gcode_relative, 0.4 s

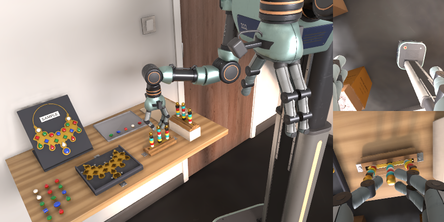R 424 -223 110, 0 0 -100, -97 -24 0, 17, tips 0 -18 146, 12 17 147, -12 17 147. L 349 385 495, 0 0 -100, 0 -100 0, 126, tips 0 75 145, 12 -74 147, -12 -74 147. Base. Camera 630 745 739, -22 -84 -49, -95 29 -8

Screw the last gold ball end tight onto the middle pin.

T1 G91 G1 X-1.4 Y1.2 Z1.2 A0.0 B0.1 C46.6 S17.5
